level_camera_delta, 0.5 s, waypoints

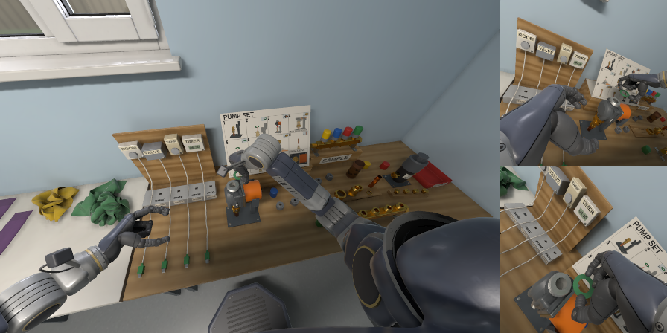R -39 489 383, 0 100 0, -53 0 85, 22, tips 16 21 106, 17 73 107, 6 44 67, -10 42 59, -22 40 53. L -239 461 184, 83 47 29, 34 0 -94, 66, tips 15 -6 124, 24 -87 125, 6 -87 125, -10 -40 66, -21 -39 59. Base. Head -14 49. Camera 788, 0 75 66, 100 0 0

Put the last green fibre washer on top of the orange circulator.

R505500501500500500485t500503499i500496499m500500500r500500500l500500500 L505499501500500500501t500501500i500499500m501500500r500500500l500500499 B505517467
